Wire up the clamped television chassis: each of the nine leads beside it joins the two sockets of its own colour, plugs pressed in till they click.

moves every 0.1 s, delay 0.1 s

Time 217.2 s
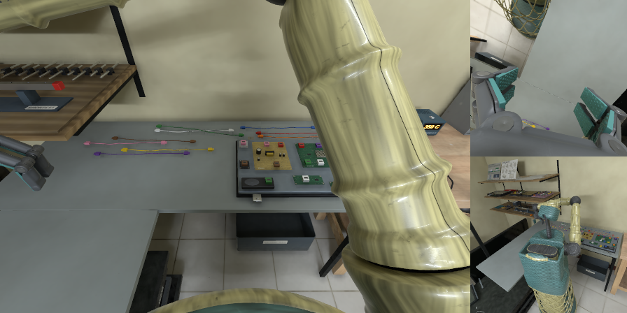C543 R405569307500600500401500484098e520496340 E488542

R540502544500516500466e547498510
R540502545500518500500e547497506
R541502546500519500500e546498505
R541502547500520499500
R541502547500520499500
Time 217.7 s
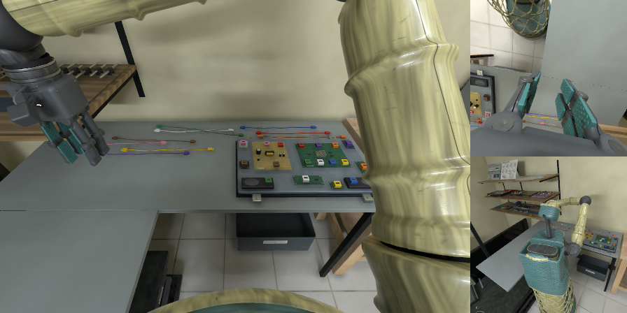C543 R427570331499600499401499515040e545496345 E488542

R540502547501521499500
R540501547501522500500
R540501546501523500500
R540502547500523499500
R540502548500522499500
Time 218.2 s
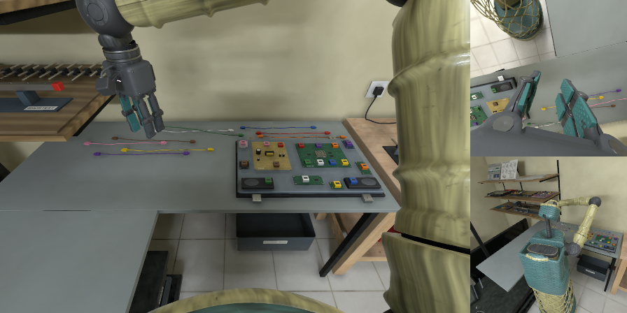C543 R449572357499600500415499553040e568498346 E488542

R539502547501522500500e529502494
R540501547501522500500
R540501546501521499500
R539502547501521499500
R539502547501520499500
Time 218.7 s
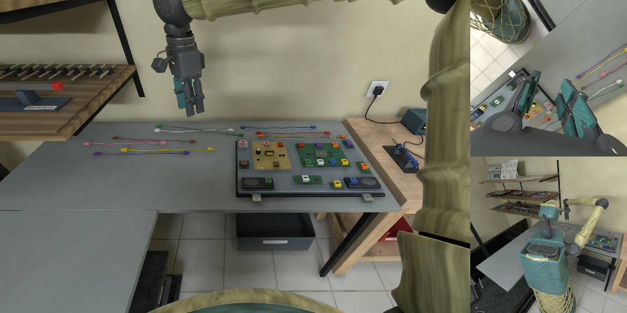C543 R472573383499600499445500583040e584500344 E488542

R540501547500519500500
R540501546500518500500
R540502546501517499500
R538502544501515499500
R534502540501513500500
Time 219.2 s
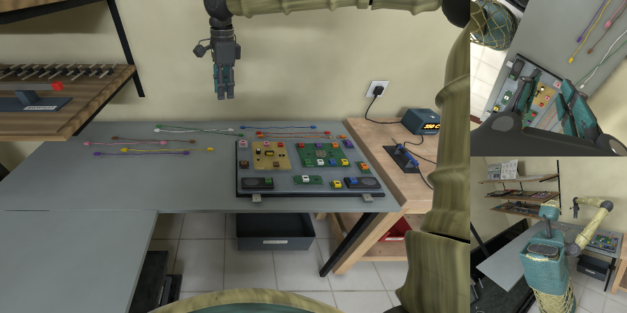C543 R494574409500600499478501598040e594505344 E488542

R528501534501510500500
R522501527501507499500
R517500521501504499500
R512500515
R507500508500501500500
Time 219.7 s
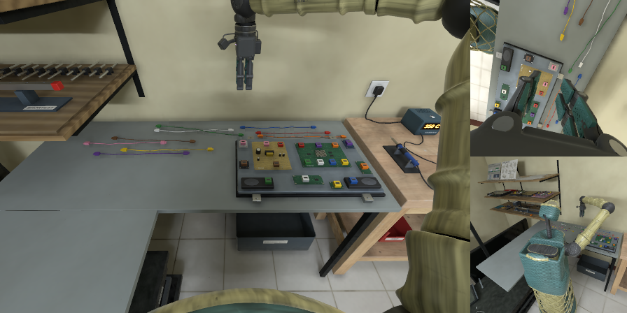C543 R510575426500600500495500600040e598509345 E488542

hold
hold
hold
hold
hold
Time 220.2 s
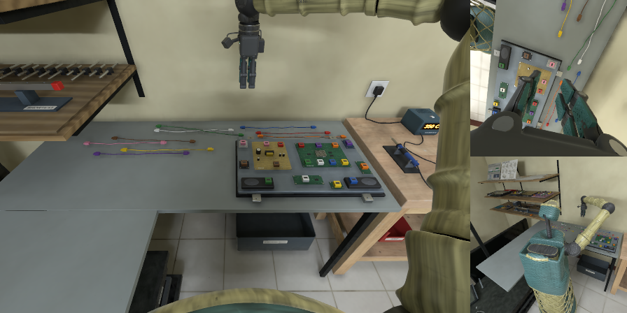C543 R512575428500600500496500600040e598510346 E488542

hold
R501512509500500504500
R504526518500501509500
R508539529500502515500
R510545536500502521500
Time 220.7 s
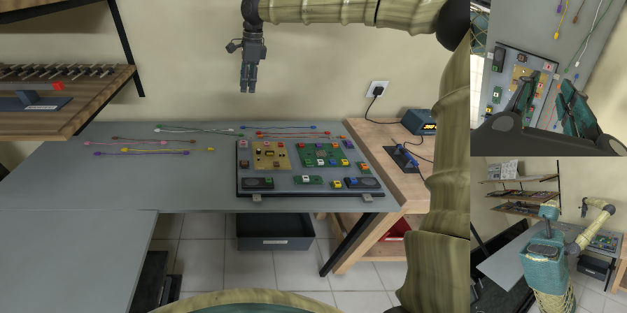C543 R513583434491600500497500600040e601514348 E488542

R511548538500503525500
R511549538500503528500e530558510
R511547536501503528500
R511544534501504526500e521555506
R510542532501504525500e515554505
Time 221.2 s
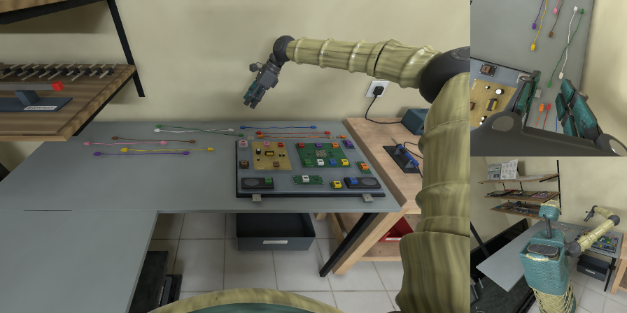C543 R518609454447585500502501600040e614543354 E488542

R509541531502503524500
R508542530502503522500
R506544529502503521500
R502545525502503520500
R494540516502503516500e492557503
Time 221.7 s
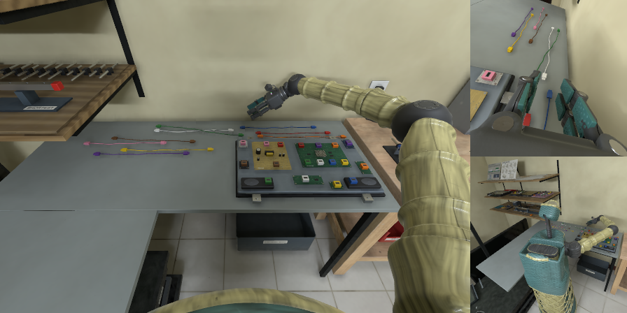C543 R523632470418556505507501600040e616574358 E488542

R488532508502502512500e492551500
R486524503502502507500e493540500
R488517501501501503500e493527500
R492509500
hold
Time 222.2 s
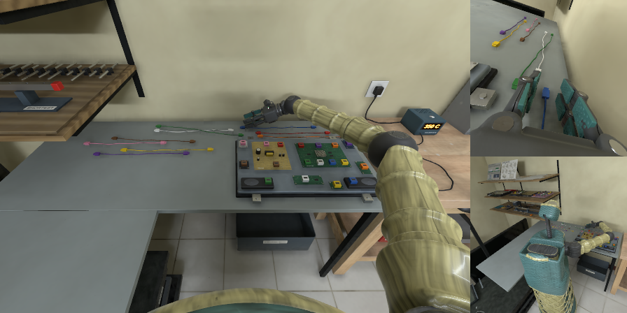C543 R517647473410543508509501600040e611598359 E488542

R500499500
hold
hold
hold
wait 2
R499498499
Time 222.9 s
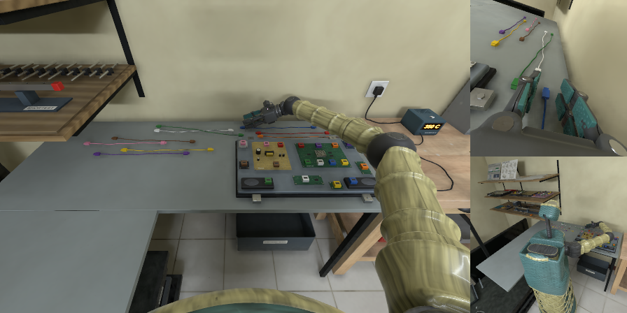C543 R517647474410543508509500600040e611599359 E488542

hold
R499499499
hold
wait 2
R497501500500501501500
R496503501e498507500
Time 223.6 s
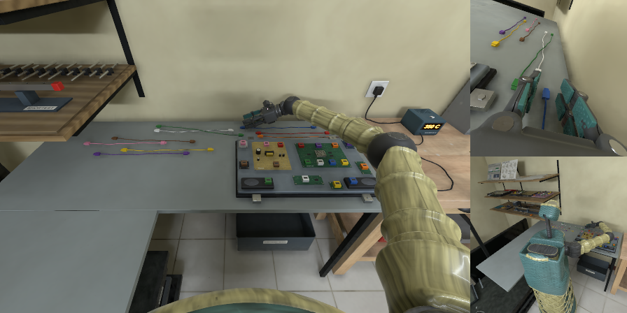C543 R517647474410543509510500600040e611598359 E488542

R496504501500500501490e496510500
R496504501e496510500
R496504500500500500487e497508500
R496504500e496508501
R496504500e497508499
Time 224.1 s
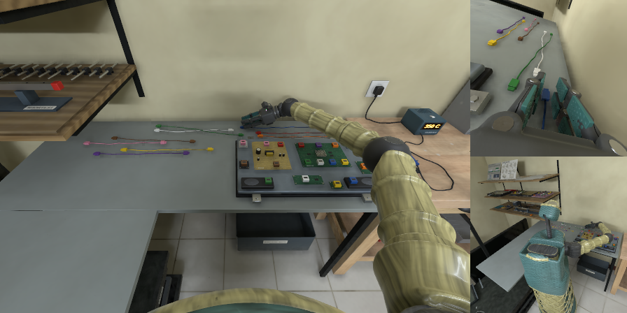C543 R515649474410542509510501600024e610602359 E488542

R496505500e497509499
R496504500e497509499
R496504500e497508499
R496504500e497508499
R500499499e501498500
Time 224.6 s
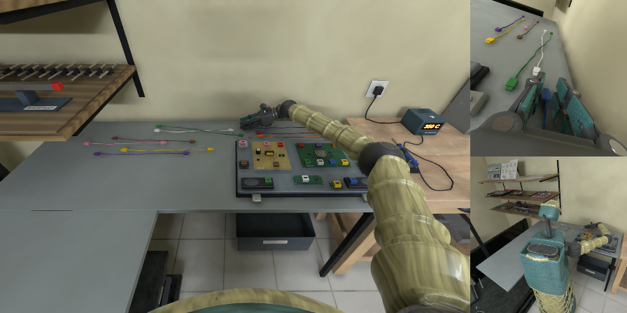C543 R514651475410542509510500599024e608607359 E488542

hold
hold
hold
hold
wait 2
R499500500500500500476
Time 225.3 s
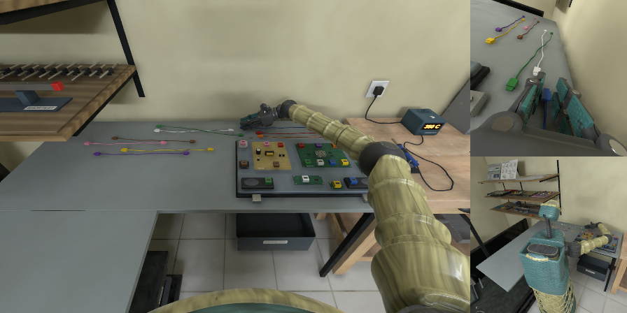C543 R514651474410542509510501599024e608607359 E488542

hold
hold
hold
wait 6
R498485498e504500498
R496469495e510494496
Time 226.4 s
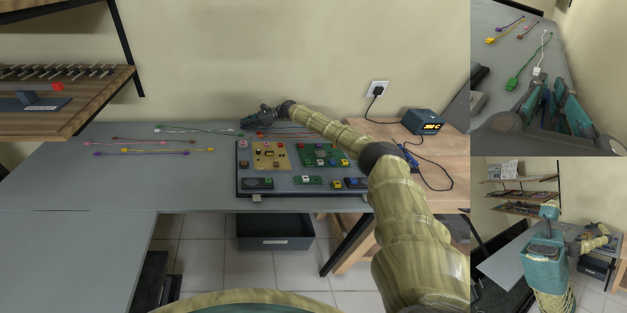C543 R514651474410542509510501599015e608607359 E488542

R498460482e524486491
R501459467500500498500
R505469455500500493500
R508478449499499487500
R518488447497499481500
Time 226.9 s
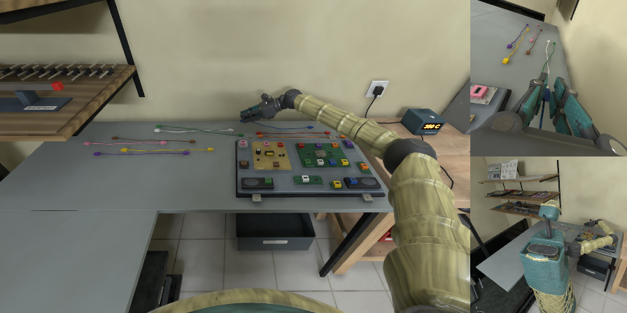C543 R514633462412546510511500599015e623598352 E488542

R530492448497499477500
R543493453497499473500
R550493460496499470500
R552493466496499469500
R551493470496500469500e511474488
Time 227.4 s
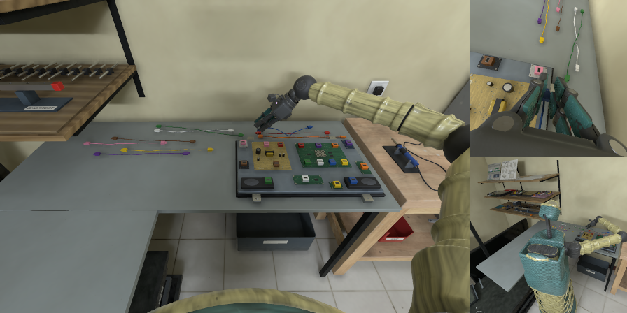C543 R532628436440579507511499599015e642576339 E488542

R552493471496500469500
R551494471496499469500
R546495473497493472500
R539496475499486476500
R531498479500479482500
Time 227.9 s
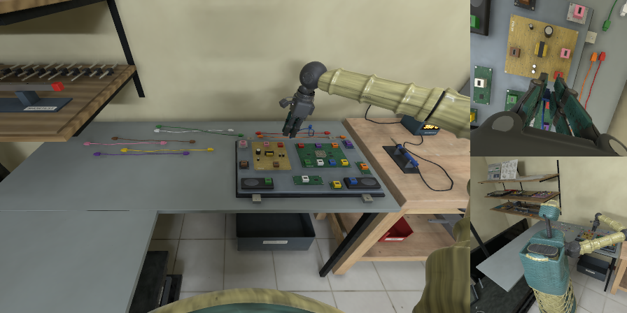C543 R559625420489599502506499600015e648565332 E488542

R524498482500475486500
R521498484501473489500
R519499485502471491500
R519499485503471492500
R519498485504472493500
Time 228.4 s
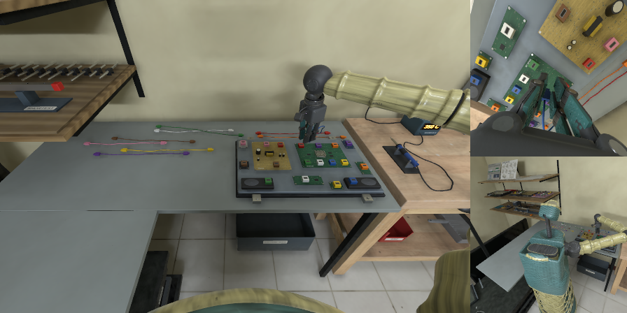C543 R573624410512599506459499591015e654563325 E488542

R520499486504471494500
R520498486504471494500
R521498486505472495500
R522499486505472496500
R523500487506472497500
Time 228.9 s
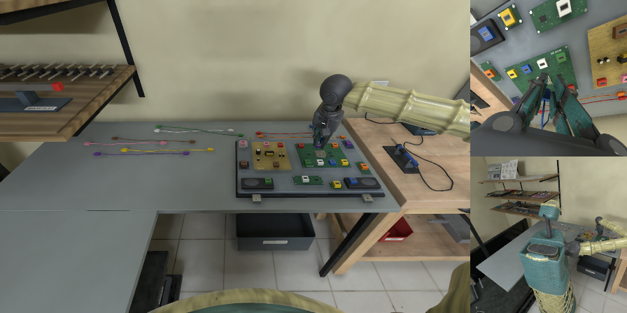C543 R584623402515596523417499556015e665566310 E488542

R524502487506472498500
R525507487506472498500
R525512488506475499500
R519520491505483499500
R511527494503492500500
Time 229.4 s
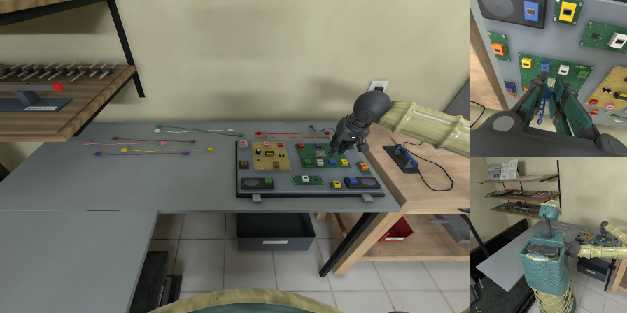C543 R597626395502592539400499508015e677576285 E488542

R504528498501497500500
R500522499
R499512499
hold
hold
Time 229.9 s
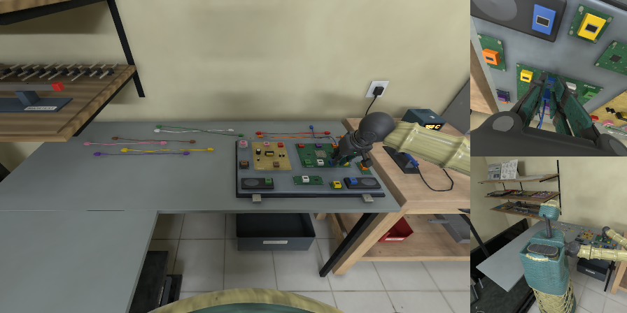C543 R600638394499591541400499500015e679579279 E488542

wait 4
R499499500
hold
R499499500
hold
hold
R499500500
R498502499
R498504499499500500500
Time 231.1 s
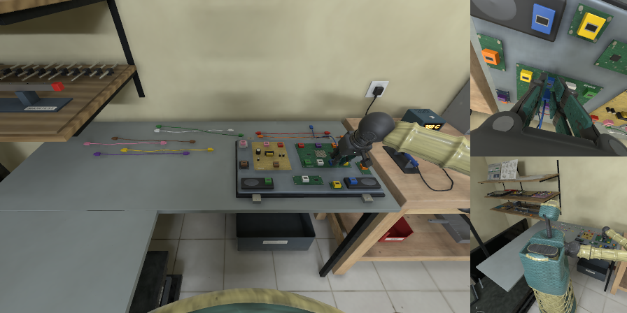C543 R600638394499591541400499500015e679579280 E488542

R499505499
R500505500
R499505500
R499505500
R499505500
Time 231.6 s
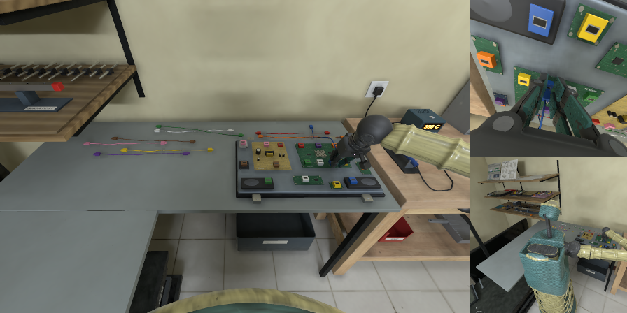C543 R600641394499592540400499500015e679579280 E488542

R499506500
R499508500
R499510500
R499512500
R499511500
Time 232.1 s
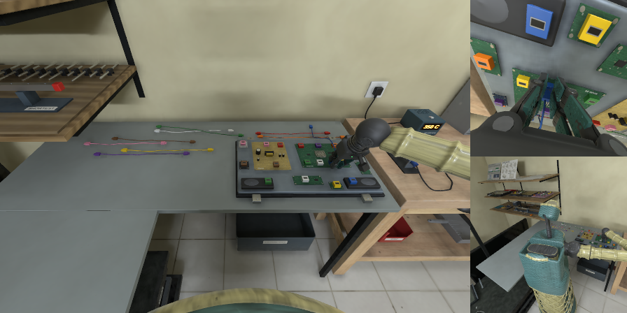C543 R600643394499591542400499500015e679579280 E488542

R499511500
R499512500
R500501501500500500500
hold
hold
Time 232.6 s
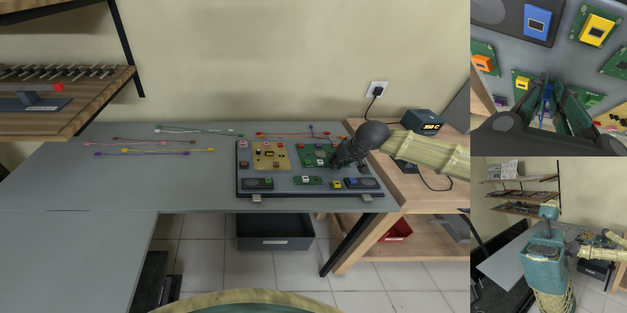C543 R600644394500590543400499500015e679580279 E488542

hold
hold
hold
R500500500
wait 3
R499500500500500500510
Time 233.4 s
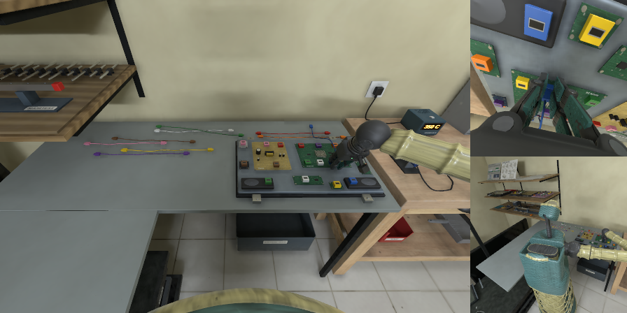C543 R600644394499590543400499500015e679580279 E488542

R499500500500500500508
hold
hold
R500498499499500500500
R500488495494500500500
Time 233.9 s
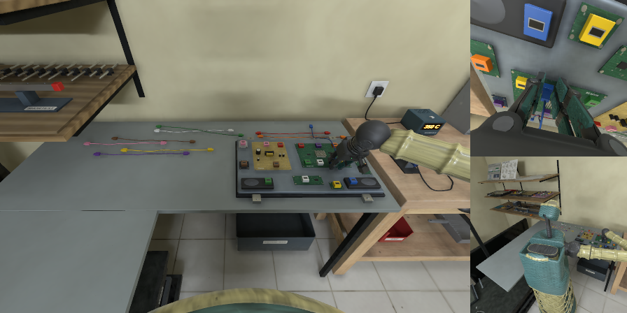C543 R600644394499590543400499500023e679580279 E488542

R500476489488500500500
R499469485481500500500
R498468484475500500500
R498464484472500499500
R498461485472501500500
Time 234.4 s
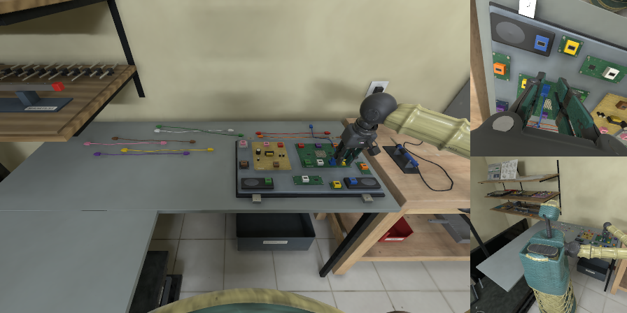C543 R600630387499599512400499501023e677576285 E488542

R497467500481510501500
R496476518491521500500
R495485527497528500500
R495491528499530500517
R495493526500530500500
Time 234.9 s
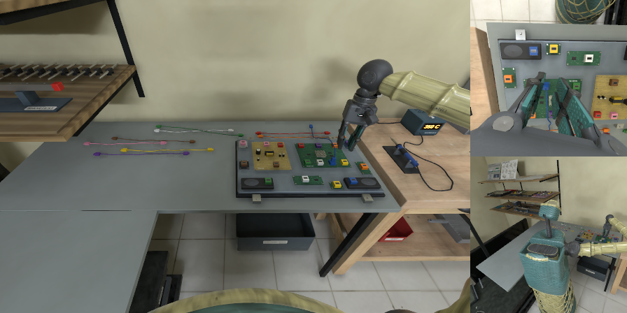C543 R599616393496599490406499533023e671567300 E488542

R495493524501529499500
R496493524501529499500e492496514
R496493524501529500500
R497494523501530500500
R497493523501530500500
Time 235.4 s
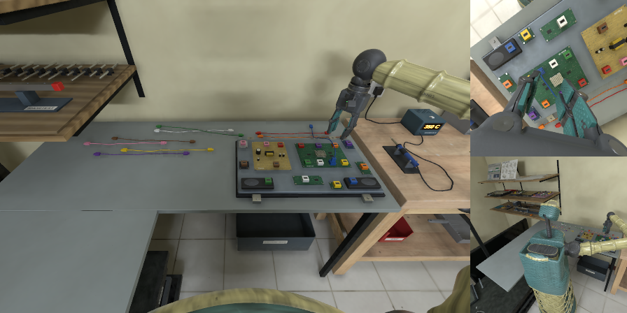C543 R597613407492599493438500579040e666563308 E488542

R497494522500529500500
R497494522500529500500
R498494523501529500500
R499494523501529500500
R499494522501530500500
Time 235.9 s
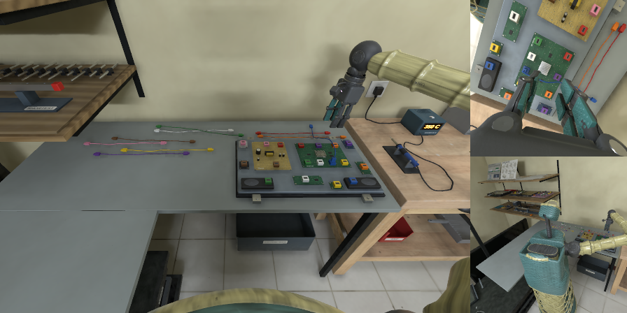C543 R596610420490599499490500599040e661559315 E488542

R499494522500530499500
R500494522501529500500e491497512
R500494522501529502500
R502495521502529504500
R502495521504529504500
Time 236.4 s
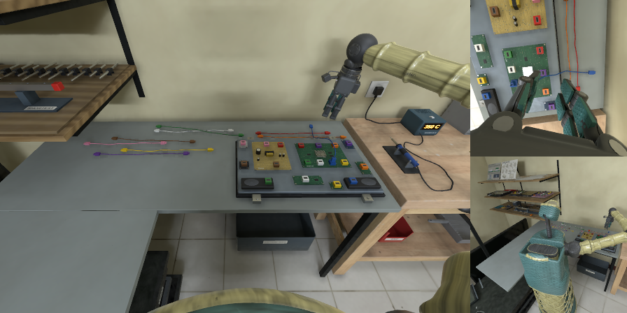C543 R596607432489599505545501589040e656557322 E488542

R502496521505529505500
R502496521506528506500
R503498520507528505500
R503500520508528505500
R502503519510528505500
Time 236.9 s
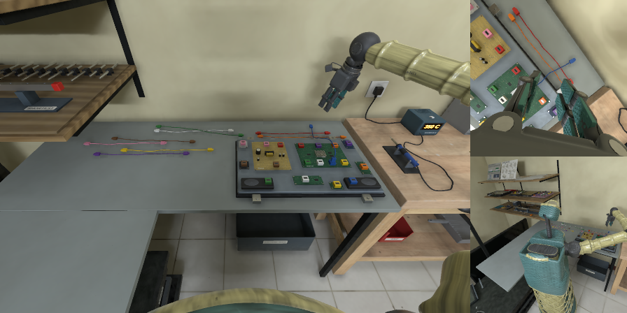C543 R598606444487597521585500553040e655556322 E488542

R502506519511527504500
R502508518512527503500e503507498
R502511517513527502500
R501516515515526500500
R500521514517524499500
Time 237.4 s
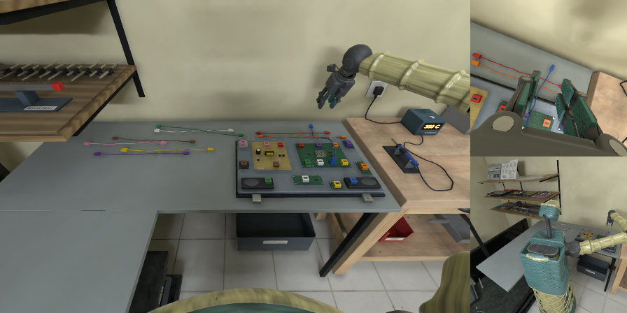C543 R600611455499589546600500503040e656558322 E488542

R499530514520516498500
R499538515524508497500e503512499
R500542514524503496500e501506500
R499542513523500496500e499509503
R497539514521499496500
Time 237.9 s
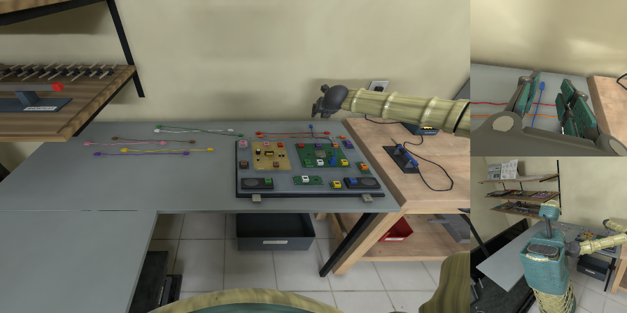C543 R600629463514564575598500481040e656562322 E488542

R499536514517499496500
R501532514513499497500
R501525512508499499500
R500517509504499499500
R500508504
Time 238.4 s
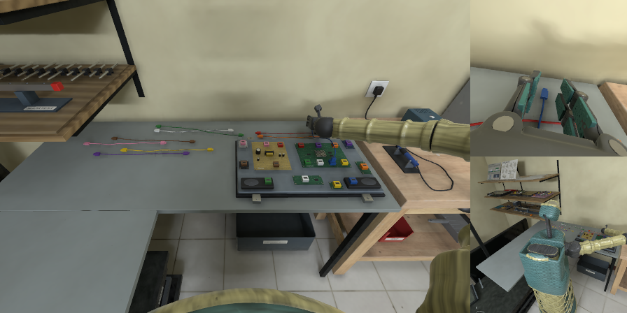C543 R601646471516544588598501482040e653571328 E488542

hold
hold
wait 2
R499500500
R499501502500499500500
R500502503501498500490
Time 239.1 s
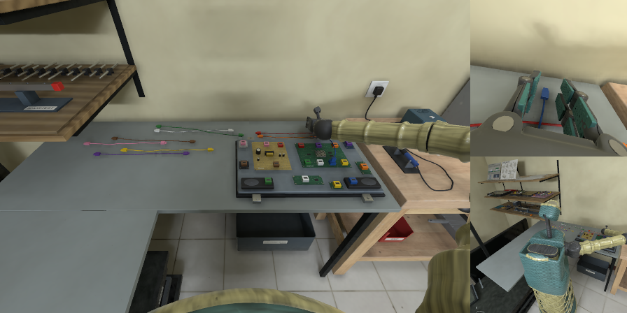C543 R601648472515543589599500483040e652573329 E488542

R500503503501498499500
R500504503500499500484
R499504503
R500504503
R500504502
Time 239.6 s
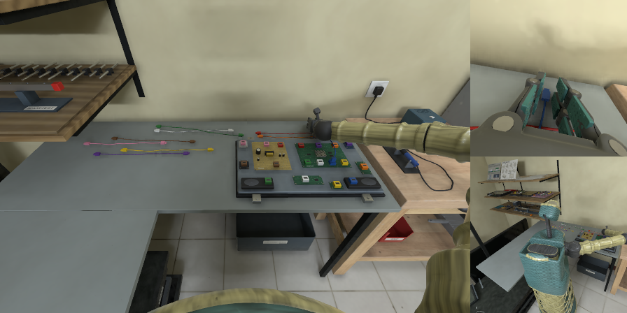C543 R601650473513543589599500485024e651574330 E488542

R500504502
R500504503
R500504503
R499500500
R500500499
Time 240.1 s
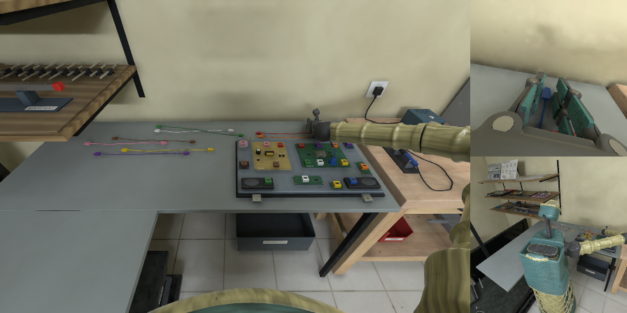C543 R601652475514543589599500485024e650574332 E488542

hold
hold
hold
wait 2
R499500499500500500476
hold
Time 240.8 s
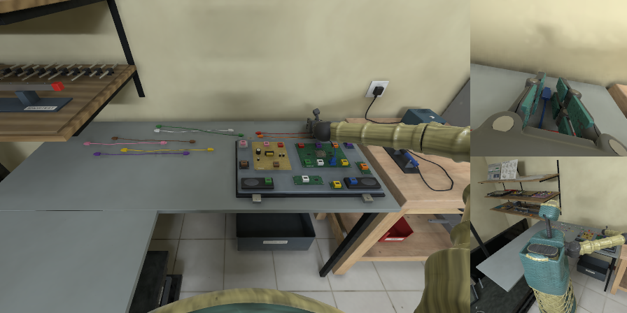C543 R601651475513543589599500485024e650574331 E488542

hold
hold
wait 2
R499485493500499500500
R498471486500496500500
R496466478500486500500
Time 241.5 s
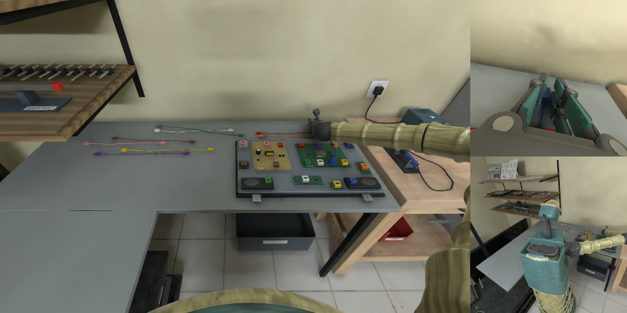C543 R601650473513543590599500486015e651573329 E488542

R494471473500476499500
R494479472500472500500
R493486474500472500500
R493490481500477500500
R494492487500484500500
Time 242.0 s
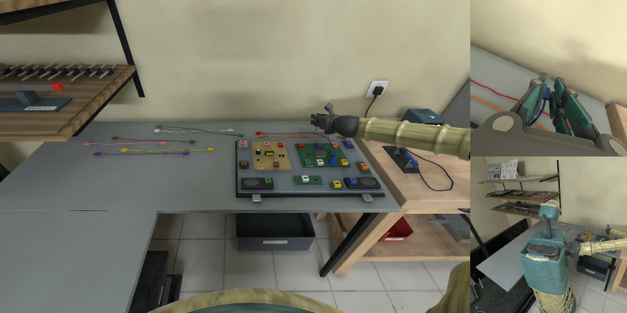C543 R598636460478543588597499525015e664569311 E488542

R495494490500487500500
R495494491500488500500
R495494491500488500500
R496494490500487500500e489464507
R496493488500483499500e484457510
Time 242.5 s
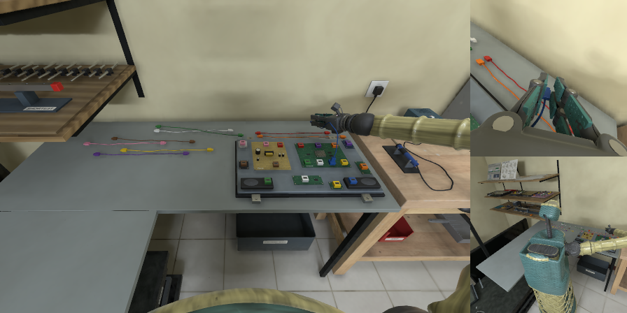C543 R595633454455542579587500549015e664558308 E488542

R495489485500478499500e481457512
R494489481499473499500e479463515
R494489480499470500500
R494491480499469500500
R495492480499468500500
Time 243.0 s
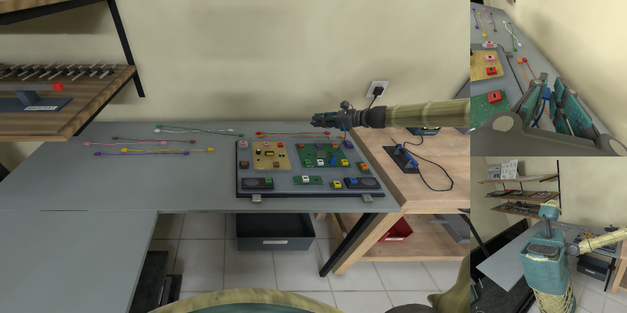C543 R594628445427542554559500581015e656539315 E488542

R494490480499469500500
R493489480500469500500
R494490480500468499500
R495491480499468499500
R495490480499469498500
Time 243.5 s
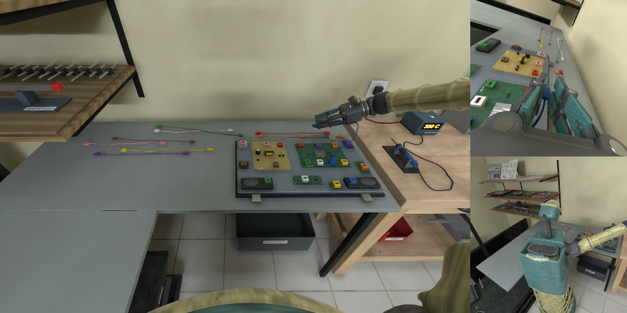C543 R592622434409542505505499600015e644537327 E488542

R495490480500470496500
R496489479502470493500
R497490479504470491500
R498490478505471490500
R498490477507471489500e480479505
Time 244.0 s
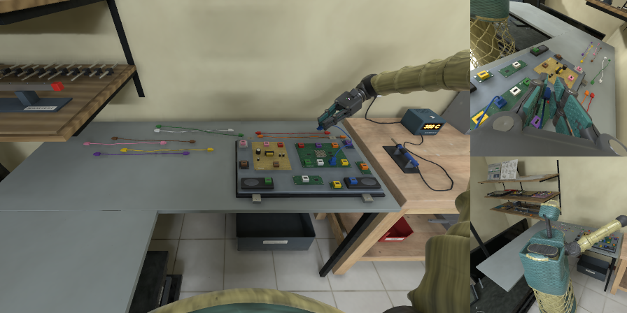C543 R591616423424551458451499587015e631533339 E488542

R500489476509472489500e486475498
R502489476510472489500e488471493
R503489475512473490500
R504489475514473491500
R506489473515474492500
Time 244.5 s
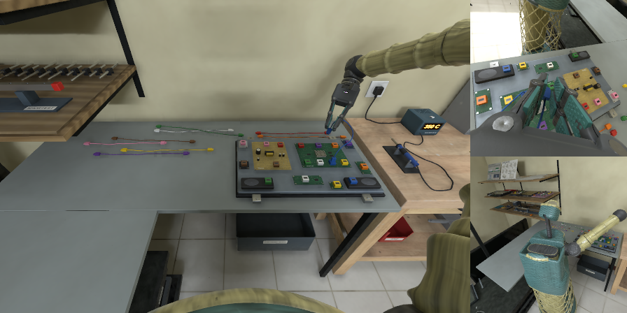C543 R593610410463571440414499552015e624519336 E488542

R508489472517474493500
R509489472518476495500e522474457
R511489471519478497500e541492450
R512489471519484498500e557513445
R512490473518491499500e562529444
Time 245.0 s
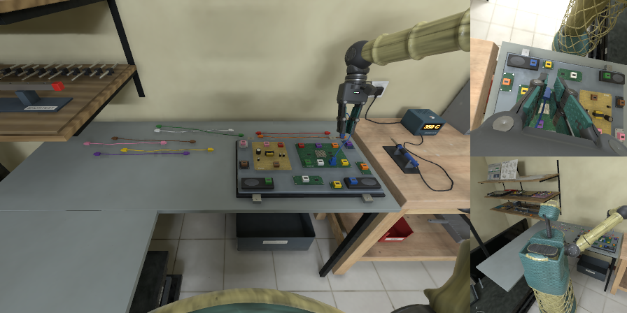C543 R598604395496590457400500508015e636505314 E488542

R510492477515496500500e555537452
R507493481512499500500e540532462
R504495486509500499500e528526472
R502497490506500499500e522528483
R500499492504500500500e525545490
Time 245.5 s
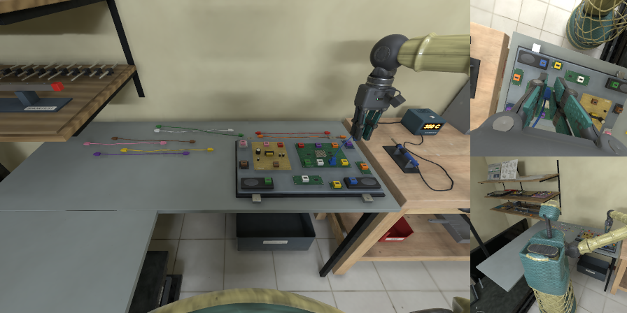C543 R602600383500599484400500499015e661521290 E488542

R502499492504500500500e528564494
R506500489506500500500e528574491
R506500486508500500500e524577488
R505501484509500500500e518576487
R505505483510500500500
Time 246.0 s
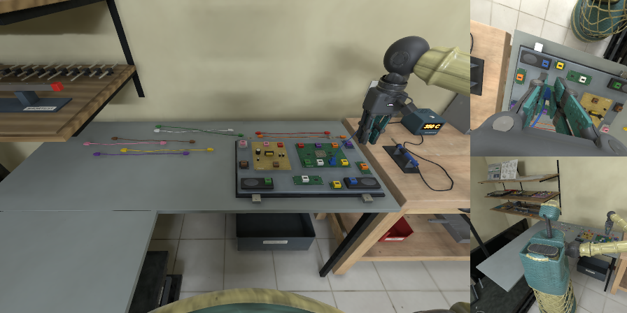C543 R604600378500600496400500499015e675556284 E488542

R505508484510500499500
R504515484511500499500e502572484
R503524486513500500500e500570475
R503531488515500500500e497566469
R503535492516500499500e494560466
